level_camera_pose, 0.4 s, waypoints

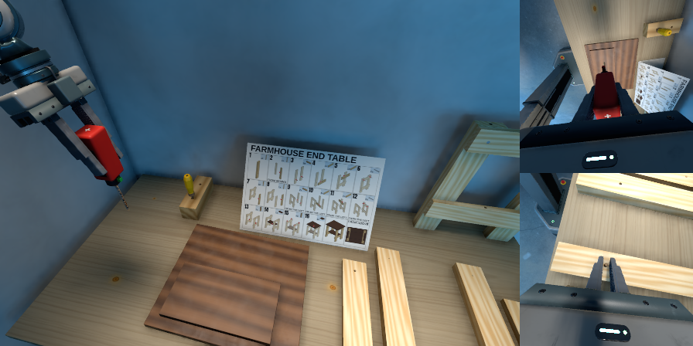R 613 765 127, -49 86 10, 19 -1 98, 15. L -305 309 399, 31 95 -6, 19 0 98, 42. Base. Head 11 40. Camera 819, 0 65 76, 100 0 0
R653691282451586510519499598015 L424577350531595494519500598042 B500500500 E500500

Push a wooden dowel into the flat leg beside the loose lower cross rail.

R653687282451587511520499598015 L423577350530595494520500598032 E500501
